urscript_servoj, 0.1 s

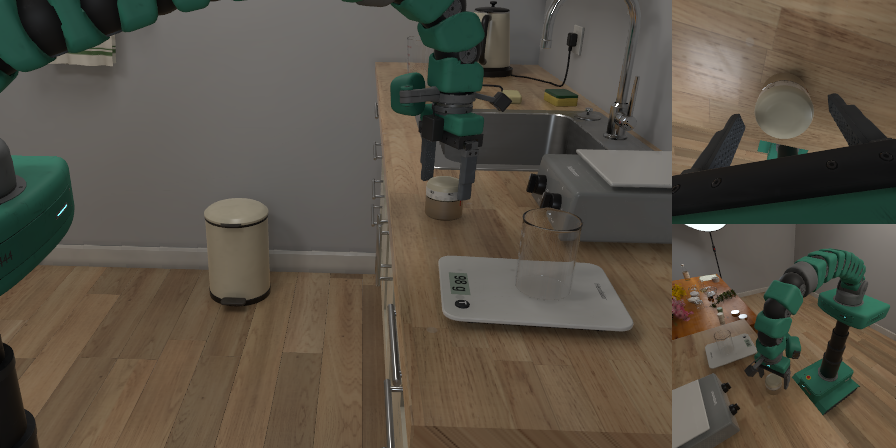R joints -15 24 -3 6 2 28 171, 716 232 57, -1 0 -100, 48 -88 0, 94. Torso joints 401. Camera 572 -812 417, -3 92 -39, 100 4 1
servoj([-0.2607, 0.4166, -0.0454, 0.1122, 0.0298, 0.4851, 2.9810])
rq_move(37)
set_torso([0.401])

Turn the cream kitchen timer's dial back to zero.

servoj([-0.2610, 0.4175, -0.0453, 0.1147, 0.0287, 0.4799, 2.9828])
